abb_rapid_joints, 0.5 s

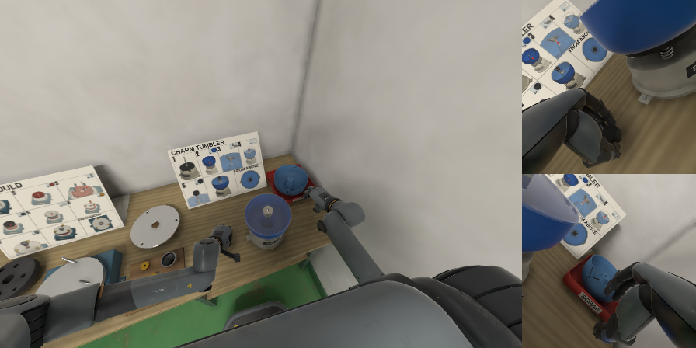R joints -25 21 -5 115 13 -35 -3, 468 -336 117, 30 -8 -95, 94 17 28, 46, tips 17 15 123, 26 78 124, 6 78 124, -13 40 67. L joints 32 45 -91 105 -8 -53 90, 418 51 36, -1 0 -100, -96 29 1, 27, tips 16 -24 123, 25 -68 125, 6 -67 124, -13 -40 59. Torso joints 818. Base. Head -14 49. Camera 126 -20 770, 64 -16 -75, -25 -97 0
T_ROB_R: MoveAbsJ [-24.7,21.0,-5.1,115.4,13.3,-34.7,-2.9], vmax, fine, tool0;
T_ROB_R: g_MoveTo 46.2;
T_ROB_R: Set_thumb [16.7,15.0,123.4];
T_ROB_R: Set_index [26.4,77.7,124.3];
T_ROB_R: Set_middle [5.6,77.9,124.3];
T_ROB_R: Set_ring [-13.1,40.3,66.9];
T_ROB_L: MoveAbsJ [32.3,45.2,-90.8,104.9,-8.0,-53.3,89.8], vmax, fine, tool0;
T_ROB_L: g_MoveTo 26.6;
T_ROB_L: Set_thumb [16.1,-24.2,123.2];
T_ROB_L: Set_index [25.4,-67.6,125.0];
T_ROB_L: Set_middle [5.6,-67.0,124.4];
T_ROB_L: Set_ring [-13.3,-40.4,59.1];
Set_torso [818.0];
Set_base [0.0,0.0,0.0];
Set_head [-14.4,48.6];

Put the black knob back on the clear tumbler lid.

T_ROB_R: MoveAbsJ [-24.7,21.0,-5.1,115.3,13.3,-34.7,-2.9], vmax, fine, tool0;
T_ROB_R: g_MoveTo 46.3;
T_ROB_R: Set_thumb [16.6,14.9,123.4];
T_ROB_R: Set_index [26.7,77.7,124.3];
T_ROB_R: Set_middle [5.6,77.2,124.3];
T_ROB_R: Set_ring [-13.3,40.2,66.2];
T_ROB_L: MoveAbsJ [39.1,54.3,-87.3,125.5,3.2,-64.8,84.5], vmax, fine, tool0;
T_ROB_L: g_MoveTo 11.9;
T_ROB_L: Set_thumb [17.7,-36.4,120.9];
T_ROB_L: Set_index [24.4,-60.2,123.3];
T_ROB_L: Set_middle [5.6,-62.0,122.9];
T_ROB_L: Set_ring [-13.3,-41.4,57.5];
